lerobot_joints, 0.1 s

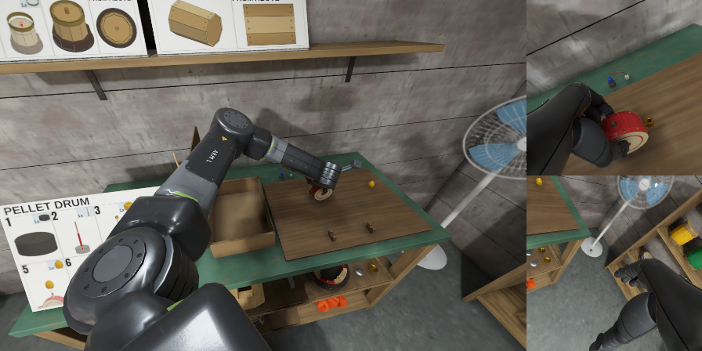R joints 84 54 -61 128 65 -98 66, 420 -196 277, 0 0 -100, 100 0 0, 96, tips 15 -12 123, 21 106 124, 4 106 125, -13 107 122, -28 104 102. L joints 98 41 -124 87 45 -65 132, 611 331 84, 31 -7 -95, -50 -86 -10, 19, tips 15 -22 124, 15 -68 125, 6 -45 63, -10 -42 56, -22 -41 51. Torso joints 320. Base. Head 48 38. Camera 62 64 602, 51 59 -63, 74 -67 -2
{"right_j1.pos": 84.3, "right_j2.pos": 54.2, "right_j3.pos": -61.4, "right_j4.pos": 128.3, "right_j5.pos": 65.5, "right_j6.pos": -97.7, "right_j7.pos": 66.0, "right_grip.pos": 100, "right_thumb_x.pos": 14.9, "right_thumb_y.pos": -12.0, "right_thumb_z.pos": 123.1, "right_index_x.pos": 21.1, "right_index_y.pos": 105.6, "right_index_z.pos": 124.2, "right_middle_x.pos": 3.9, "right_middle_y.pos": 106.3, "right_middle_z.pos": 125.3, "right_ring_x.pos": -12.5, "right_ring_y.pos": 106.7, "right_ring_z.pos": 121.6, "right_little_x.pos": -28.1, "right_little_y.pos": 104.4, "right_little_z.pos": 102.2, "left_j1.pos": 97.9, "left_j2.pos": 41.4, "left_j3.pos": -123.6, "left_j4.pos": 87.1, "left_j5.pos": 45.4, "left_j6.pos": -65.0, "left_j7.pos": 132.1, "left_grip.pos": 20, "left_thumb_x.pos": 15.2, "left_thumb_y.pos": -22.0, "left_thumb_z.pos": 124.1, "left_index_x.pos": 14.7, "left_index_y.pos": -67.5, "left_index_z.pos": 125.0, "left_middle_x.pos": 6.4, "left_middle_y.pos": -44.5, "left_middle_z.pos": 63.0, "left_ring_x.pos": -9.7, "left_ring_y.pos": -41.6, "left_ring_z.pos": 56.4, "left_little_x.pos": -21.7, "left_little_y.pos": -40.8, "left_little_z.pos": 51.2, "t1.pos": 319.6, "forward.pos": 0.0, "left.pos": 0.0, "turn_left.pos": 0.0, "pan.pos": 48.0, "tilt.pos": 38.0}

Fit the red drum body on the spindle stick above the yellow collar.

{"right_j1.pos": 84.1, "right_j2.pos": 54.3, "right_j3.pos": -61.5, "right_j4.pos": 128.4, "right_j5.pos": 65.3, "right_j6.pos": -97.6, "right_j7.pos": 66.1, "right_grip.pos": 100, "right_thumb_x.pos": 14.9, "right_thumb_y.pos": -12.0, "right_thumb_z.pos": 123.1, "right_index_x.pos": 21.1, "right_index_y.pos": 105.6, "right_index_z.pos": 124.3, "right_middle_x.pos": 3.9, "right_middle_y.pos": 106.3, "right_middle_z.pos": 125.3, "right_ring_x.pos": -12.6, "right_ring_y.pos": 106.7, "right_ring_z.pos": 121.6, "right_little_x.pos": -28.2, "right_little_y.pos": 104.3, "right_little_z.pos": 102.2, "left_j1.pos": 103.2, "left_j2.pos": 43.2, "left_j3.pos": -122.9, "left_j4.pos": 90.2, "left_j5.pos": 49.2, "left_j6.pos": -67.9, "left_j7.pos": 128.3, "left_grip.pos": 4, "left_thumb_x.pos": 16.3, "left_thumb_y.pos": -39.0, "left_thumb_z.pos": 120.3, "left_index_x.pos": 17.2, "left_index_y.pos": -52.5, "left_index_z.pos": 120.8, "left_middle_x.pos": 6.4, "left_middle_y.pos": -45.0, "left_middle_z.pos": 62.7, "left_ring_x.pos": -9.8, "left_ring_y.pos": -41.7, "left_ring_z.pos": 56.4, "left_little_x.pos": -21.1, "left_little_y.pos": -40.3, "left_little_z.pos": 51.5, "t1.pos": 320.4, "forward.pos": -0.2, "left.pos": 0.1, "turn_left.pos": 0.0, "pan.pos": 47.9, "tilt.pos": 38.0}
